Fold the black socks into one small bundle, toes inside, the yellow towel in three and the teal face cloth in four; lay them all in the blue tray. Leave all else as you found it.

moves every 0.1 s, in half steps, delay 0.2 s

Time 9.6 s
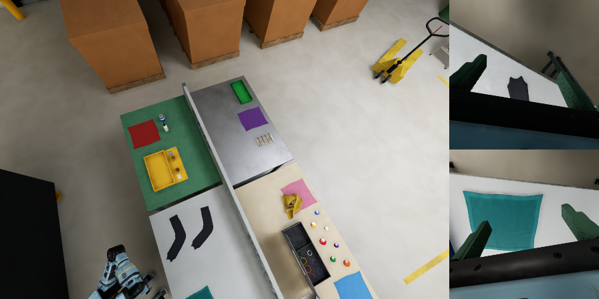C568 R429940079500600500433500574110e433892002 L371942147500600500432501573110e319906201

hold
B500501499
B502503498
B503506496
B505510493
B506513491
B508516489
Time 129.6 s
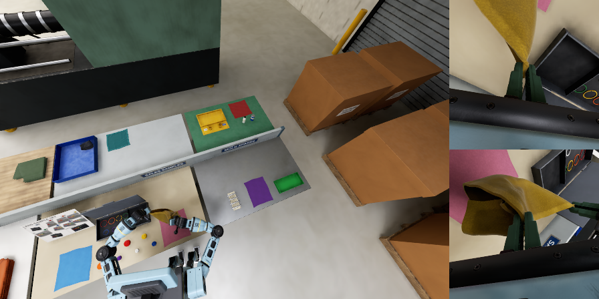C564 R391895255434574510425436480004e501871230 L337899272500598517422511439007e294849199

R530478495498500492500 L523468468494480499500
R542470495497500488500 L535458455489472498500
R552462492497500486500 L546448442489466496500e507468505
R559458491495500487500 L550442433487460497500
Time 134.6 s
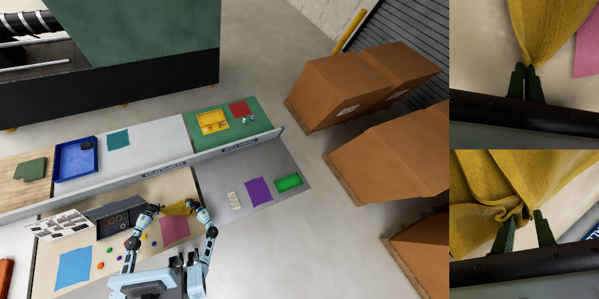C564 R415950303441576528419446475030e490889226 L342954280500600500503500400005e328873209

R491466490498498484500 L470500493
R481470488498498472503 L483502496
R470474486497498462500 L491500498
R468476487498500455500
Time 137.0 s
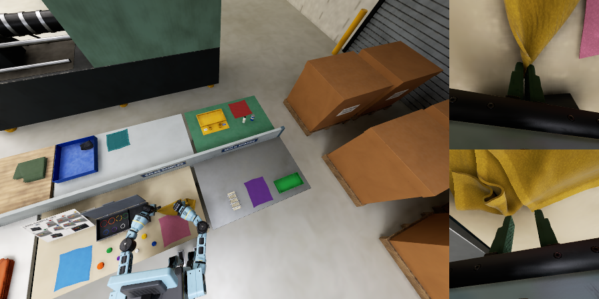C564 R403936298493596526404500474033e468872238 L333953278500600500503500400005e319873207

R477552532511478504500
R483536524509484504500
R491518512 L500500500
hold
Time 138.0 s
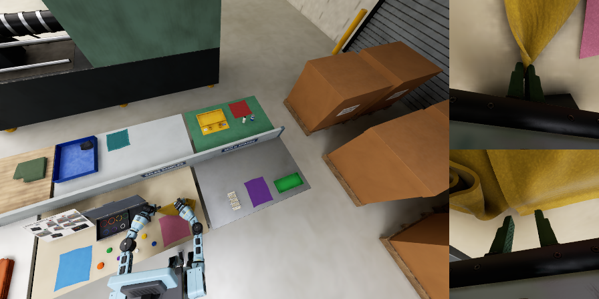C564 R397950306484593532410500455033e457878235 L333954278500600500503500400005e319873207

hold
R497508505
R496518509
R494528508
R497532507
R498528502
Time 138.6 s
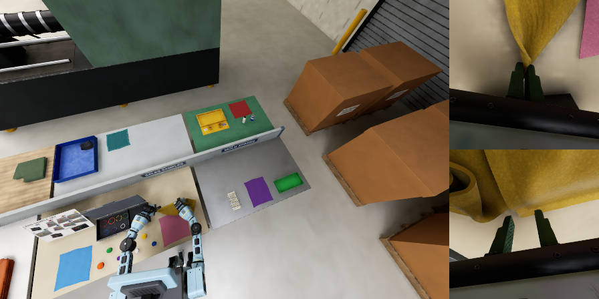C564 R397952307484593532410500456033e455878234 L333954278500600500503500400005e319873207

R498520500500500500490
R496510499
R495510495500500498490
R490512494500500498490
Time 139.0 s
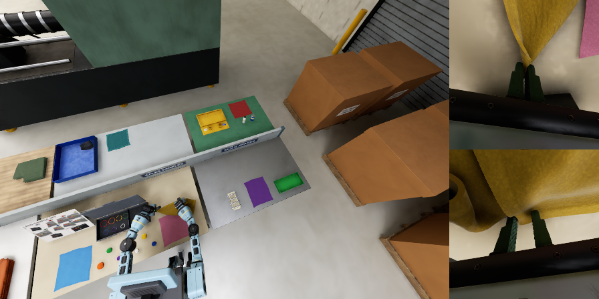C564 R396956308483593532411499455024e449880232 L333953278500600500503500400005e319873207

R493510495500500498493
R493510495500500498493
hold
hold
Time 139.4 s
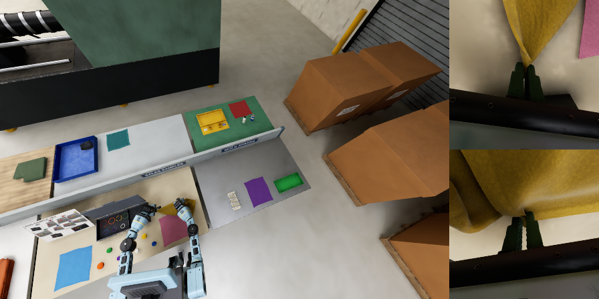C564 R394956307483593532411499455005e447880232 L333954278500600500503500400005e320873207

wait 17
R502512498
hold
hold
hold
hold
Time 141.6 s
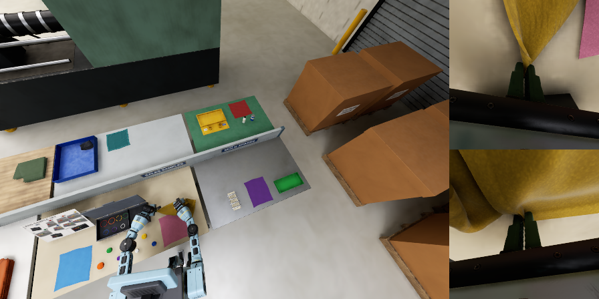C564 R394956307484593532411500455005e447880232 L333954278500600500503500400005e319873207

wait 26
R501504496 L502494500
R502494491500502500500 L503484497
R505480487500504500500 L505472493500502502500
R509462484500506498500 L508462490
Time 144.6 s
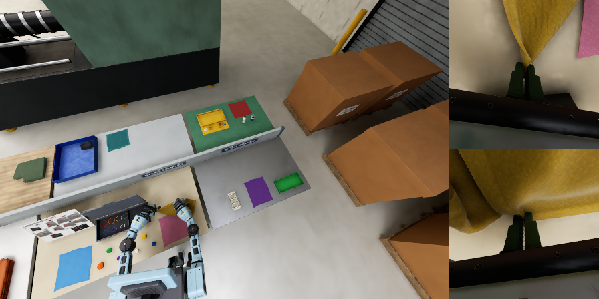C564 R394956307484593532410500455005e448880232 L333953278500600500503500400005e319873207

R509448477498508498500 L513450487500502500500
R510438473498508500500 L514440482500502500500
R514426472498508500500 L516428482502502500500
R518416471500510500500 L520418481504504501500
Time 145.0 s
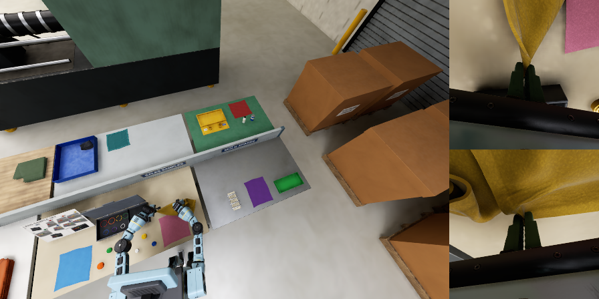C564 R395946303486594532408500460005e458877235 L336943276500600501502501400005e312868206

R520410471500512500500 L522412481507504503500
R520406471500512502500 L521412483509502502500
R521402475500510502500 L521410485511502502500
R523400476500510502500 L522408487513502503500
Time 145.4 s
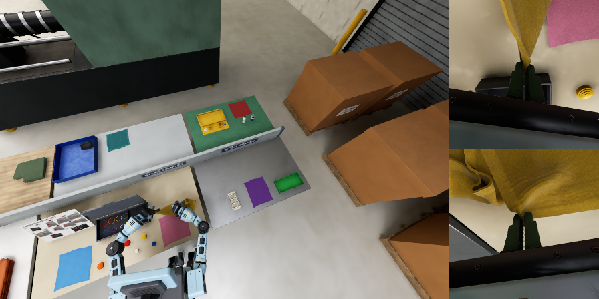C564 R399928296488593534405500467005e471869238 L340924272498600506499506400005e303859204

R525398476502512502500 L522404487515502505500
R525398476502512502500 L522404487515504505500
R526396478503512503500 L522404489517504502500
R524398480503512503500 L523404491517502502500
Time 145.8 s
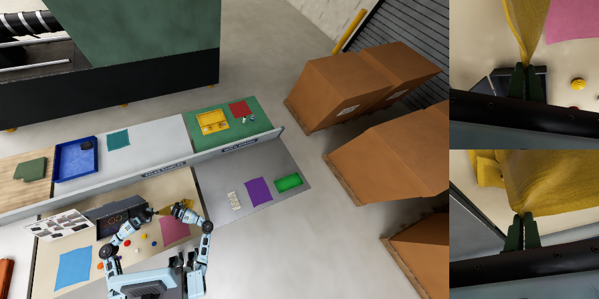C564 R404906291489592537403499476005e480859239 L345903269496599517497516401005e298849202

R524398486505510503500 L521404495515502505500
R523400493505510503500 L519404502515502505500
R521400501505508503500 L517404511515502505500
R517400511507506503500 L517404519515502503500
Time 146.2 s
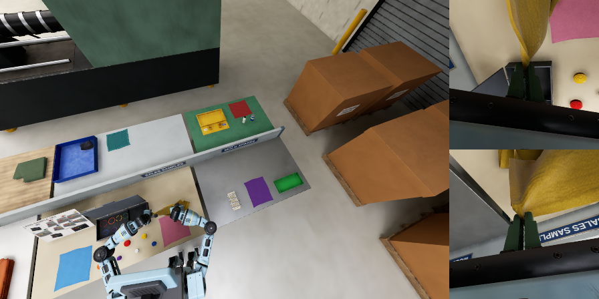C564 R409885288490591540402497483005e486849239 L349885268494596528495527404005e297839200

R515400521507506503500 L513404530515500503500
R515400529509506504500 L511404539515500503500
R512402534509506504500 L510404545517500504500
R511402539511504504500 L509404549517500504500
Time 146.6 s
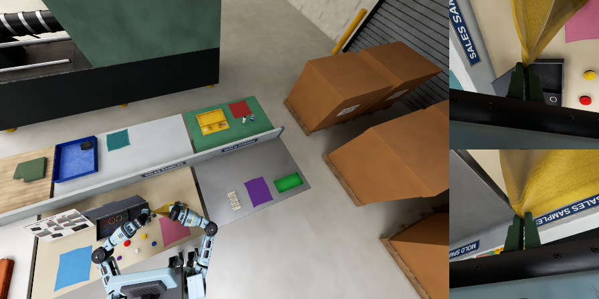C564 R413860290490588546401495488005e487839239 L353861273492591540493539408005e300829201

R511402539511504504500 L509404549515502503500
R511402539512504506500 L509404547515502503500
R510410537512504506500 L508410545515500503500
R510420533509504504500 L507422539515500503500
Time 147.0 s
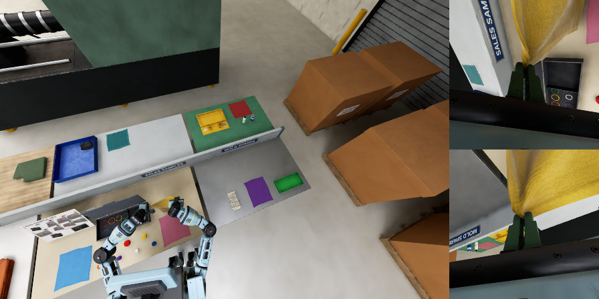C564 R416839299489584553401492491005e484828238 L355839284490586550492549413005e309819203

R506434527507502503500 L508436533513500501500
R505446521507502503500 L506448525509500502500
R504462516 L503462520507500503500
R504476509504502501500 L503476512506500501500
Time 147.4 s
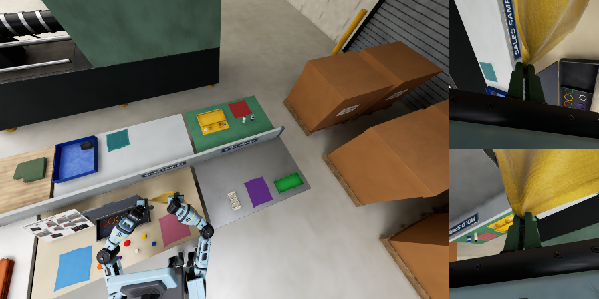C564 R418822305487580558401490493005e479819236 L356823292488581558491557418005e320811204

R501490504 L501490506
L498496502
hold
R500500500
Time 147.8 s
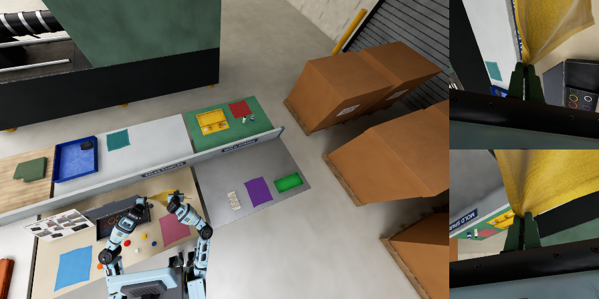C564 R418818307487579560401489493005e478816235 L356819294488579560490559420005e324809204

hold
hold
hold
hold
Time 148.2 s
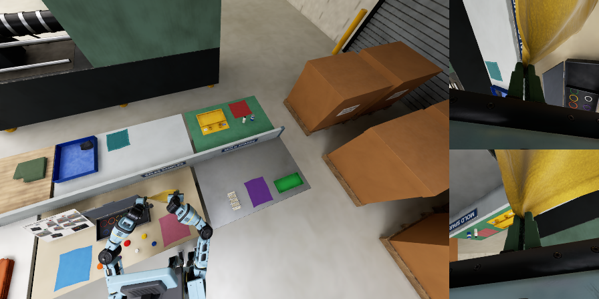C564 R418818307487579560401489493005e478816235 L356818294488579560490560420005e324808204

hold
hold
hold
hold
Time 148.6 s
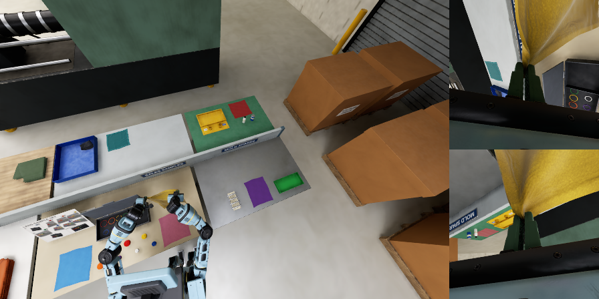C564 R418818307487579560401489493005e478816235 L356819294488579560490560420005e324808204

hold
hold
hold
hold
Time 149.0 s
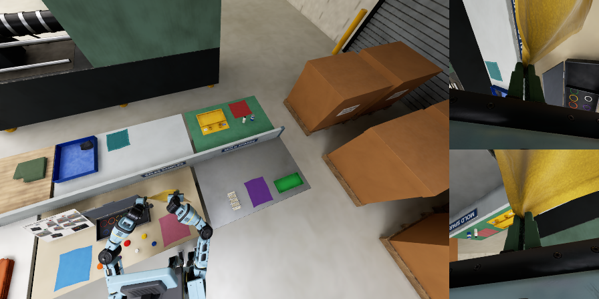C564 R418818307487579560401489493005e478816235 L356819294488579560490559420005e324808204

hold
hold
hold
B500498498
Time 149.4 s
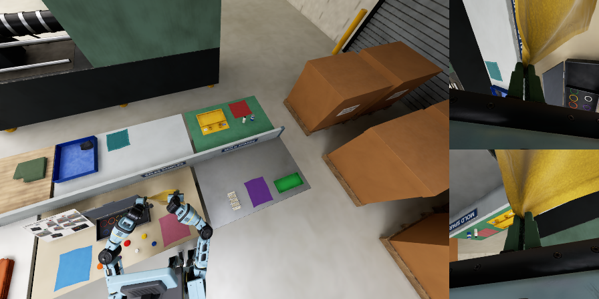C564 R418818307487579560401489493005e478816235 L356819294488579560490559420005e324808204

B499495494
B499492489
B499488485
B499484480
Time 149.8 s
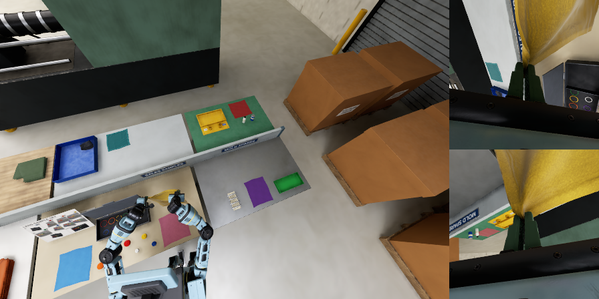C564 R420818307488579560401489494005e479816235 L358819294488579560490560420005e325808204

B499480475
B498477471
B498474467
B497471464
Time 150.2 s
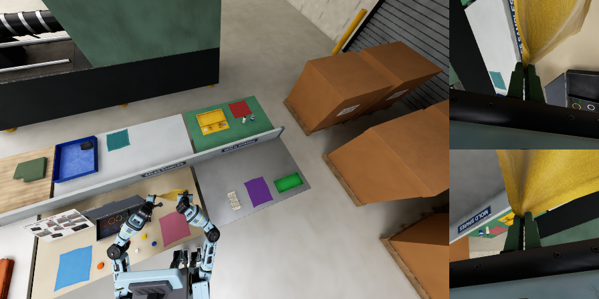C564 R440818306492579561401489501005e491816231 L377819298492579561484559421005e336808210

B497469461
B497467458
B497465455
B496464454
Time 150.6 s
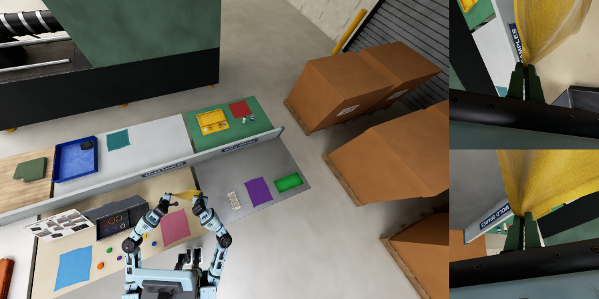C564 R471818303499579562401489512004e513816223 L408819302499579562475559423005e356808218

B496463453
B496462452
B496462451
B496462451
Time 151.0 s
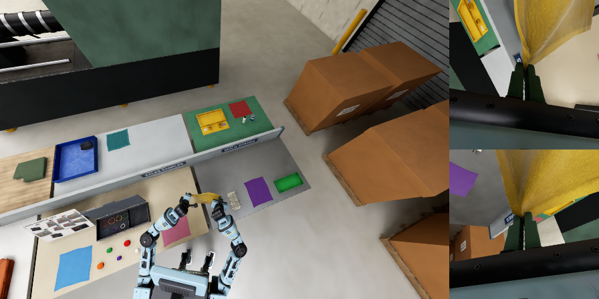C564 R510818293508579561404489526004e539817208 L447819301508579561465559428005e383808226

R500500500 B496462452
B497463454
B497465456
B497467457
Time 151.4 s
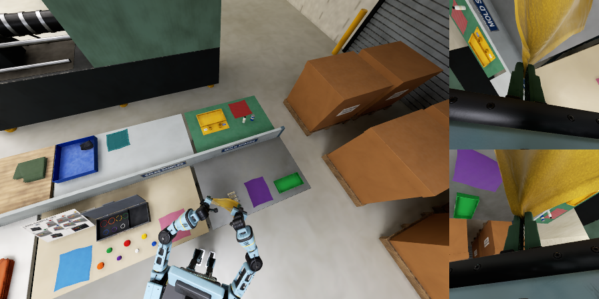C564 R548818278517579559409489540004e565817189 L487819295517579559455559434005e413808230

B497469460
B497471463
B497473466
B498476470
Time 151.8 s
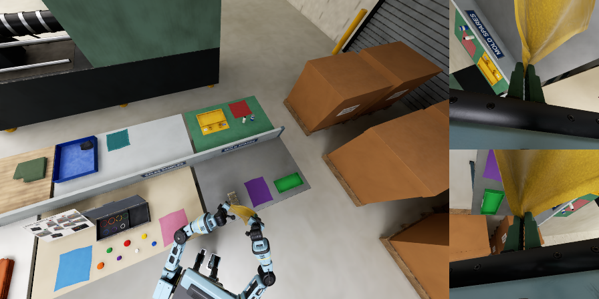C564 R579818260524579557415489551004e584817170 L521819285524579557446559440005e439808229

B499480474
B499483479
B499487483
B499491488
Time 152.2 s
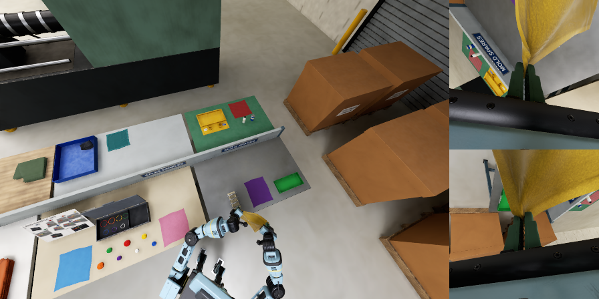C564 R599818245529579554420489559004e597816154 L543819275529579554441559445005e458808227

B500494493
B501497496
B505497493
B513492483
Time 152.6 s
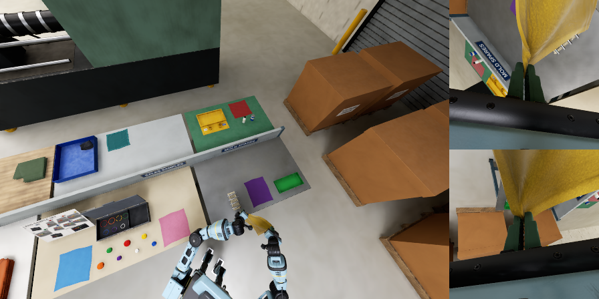C564 R606818239531579553422489561004e602816147 L551818271531579553440560447005e466808226

B522485471
B530479461
B537474451
B543469443
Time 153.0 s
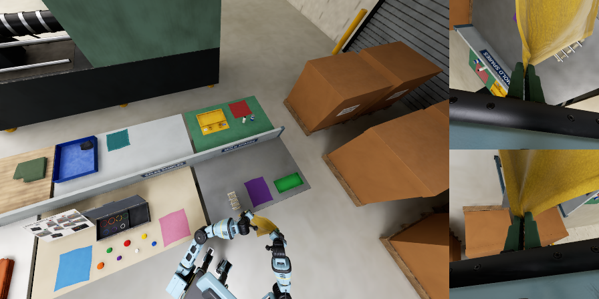C564 R618817235535579551426490566004e608816144 L566818270535579551437560451005e476808229

B547466436
B550463431
B553461428
B554460427
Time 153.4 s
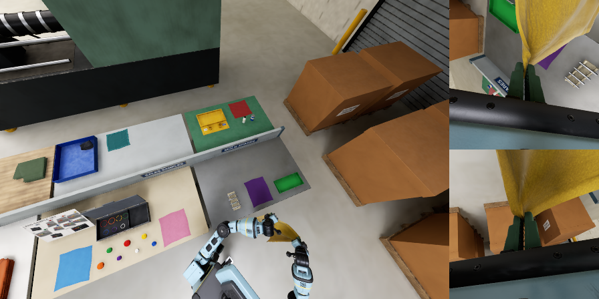C564 R659818219543579544439489578004e630816132 L613819263543579544429560463005e515808238

B553461427
B551462429
B549464434
B545468440
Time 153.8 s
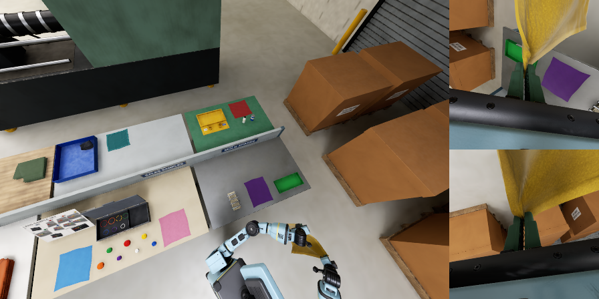C564 R704818189551579534458489590004e656817110 L669819241551579534422559480005e566808239

B539472447
B532477456
B525483466
B517489477
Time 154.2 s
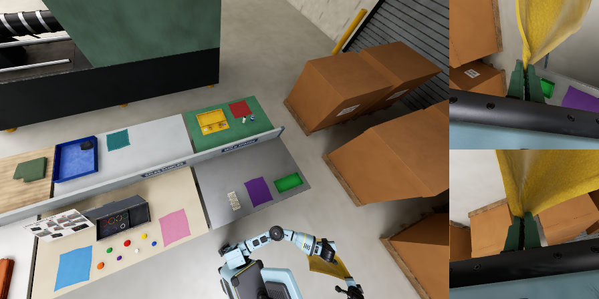C564 R734818158556579524474489596004e673817088 L709819216556579524420559494005e609808231

B509495489
B503499497
B504500500
B509500501
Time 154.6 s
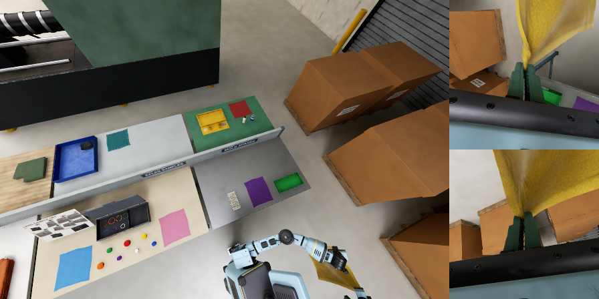C564 R742818146558579521480489597004e678816078 L720819206558579521420559499005e626808226

B515500500
B520500500
B524500500
B528500500
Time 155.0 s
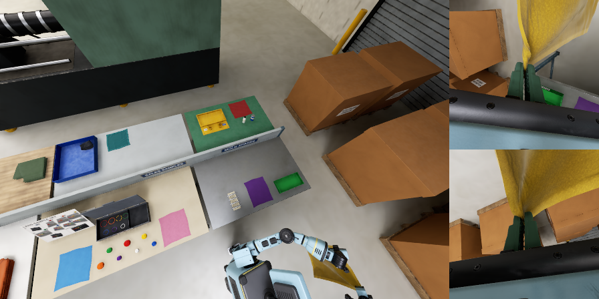C564 R745818148558579521480489597004e682816079 L723818208558579521420560498005e629808227

B532500499
B536500499
B541500500
B545500500
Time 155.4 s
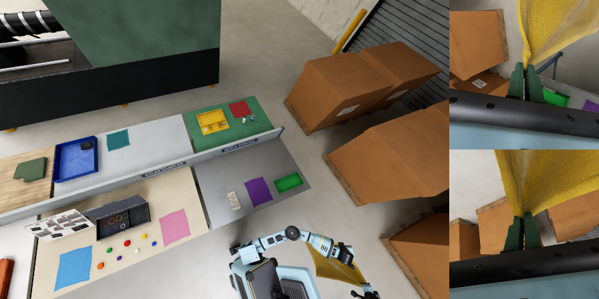C564 R757817152558579521480489597004e693816083 L735818212558579521420560498005e640808231

B548500500
B551500500
B555500500
B558499499
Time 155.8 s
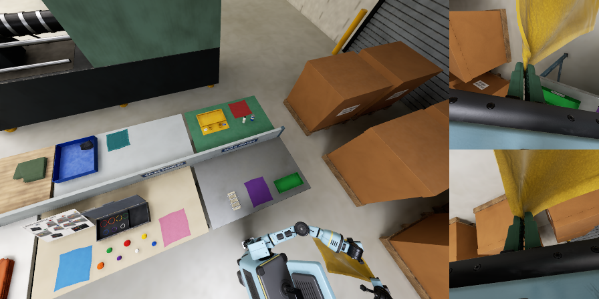C564 R776818159558579521480489597004e711817090 L755819219558579521420560498005e658809238

B561499499
B564500500
B566501500
B568500500
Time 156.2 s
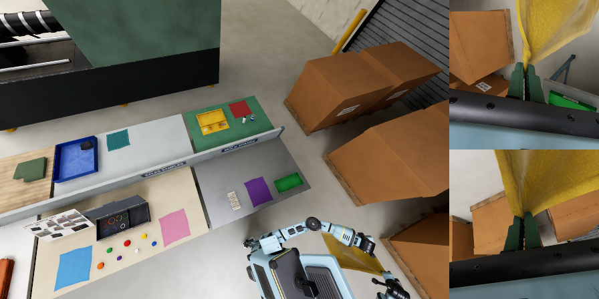C564 R800818167558579521480489597004e734816098 L779819227558579521420560499005e682809246

B570500499
B571500499
B572500500
B573500500
